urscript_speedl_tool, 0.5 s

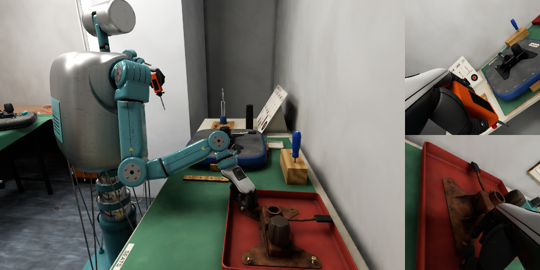R 107 464 639, -3 100 4, 58 5 -81, 6, tips 17 32 106, 18 62 108, 6 43 74. L -274 145 1387, 21 98 -2, -97 21 9, 36, tips 16 -22 124, 21 -73 126, 5 -74 125. Base. Camera 492, -2 32 95, 100 5 0

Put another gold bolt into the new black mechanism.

speedl(in_tool([0.001, 0.001, 0.016, 0.00, 0.00, 0.01]), a=5) # right
rq_move(238) # right
set_thumb([0.000, 0.000, 0.000]) # right
set_index([0.000, 0.000, 0.000]) # right
set_middle([0.000, 0.000, 0.000]) # right
speedl(in_tool([0.000, 0.000, 0.000, 0.00, 0.00, 0.00]), a=5) # left
rq_move(199) # left
set_thumb([0.000, 0.000, 0.000]) # left
set_index([0.000, 0.000, 0.000]) # left
set_middle([0.000, 0.000, 0.000]) # left
set_base([0.000, 0.000, 0.000])
